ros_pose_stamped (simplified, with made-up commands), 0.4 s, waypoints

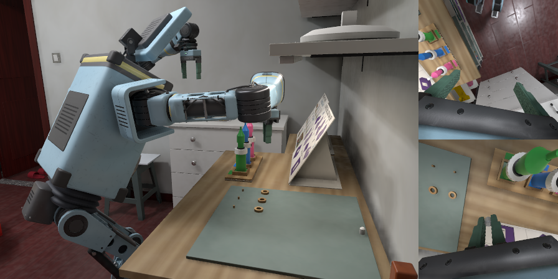R 505 -354 174, 0 0 -100, 45 89 0, 13. L 484 120 403, 0 0 -100, 0 100 0, 110. Base. Camera -384 -1179 476, 58 78 -24, 80 -60 -3
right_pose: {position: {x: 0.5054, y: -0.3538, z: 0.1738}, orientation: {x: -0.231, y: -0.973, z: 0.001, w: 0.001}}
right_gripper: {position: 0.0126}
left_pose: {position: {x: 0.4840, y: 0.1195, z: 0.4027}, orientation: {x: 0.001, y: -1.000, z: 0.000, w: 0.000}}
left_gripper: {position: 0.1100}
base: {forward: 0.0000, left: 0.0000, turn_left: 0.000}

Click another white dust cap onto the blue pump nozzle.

right_pose: {position: {x: 0.5373, y: -0.2429, z: 0.2212}, orientation: {x: -0.231, y: -0.973, z: 0.000, w: 0.001}}
right_gripper: {position: 0.0000}
left_pose: {position: {x: 0.4840, y: 0.1196, z: 0.4026}, orientation: {x: 0.001, y: -1.000, z: 0.000, w: 0.000}}
base: {forward: -0.0001, left: 0.0001, turn_left: 0.000}
